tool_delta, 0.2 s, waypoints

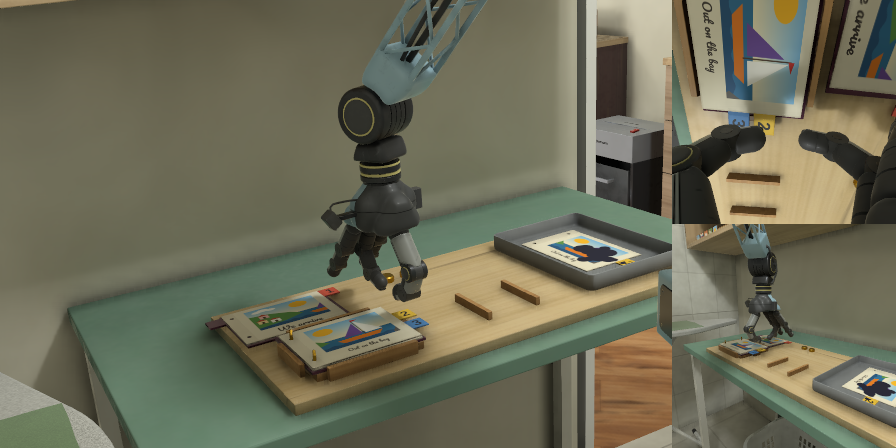R 38 505 1202, 0 100 0, -49 1 87, 33, tips 0 -31 157, 30 121 160, 0 25 160, -30 121 160. Camera 574, -3 31 95, 100 9 0

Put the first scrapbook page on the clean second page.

R507558498500500499499t500501500i500504496m500501500r500501498
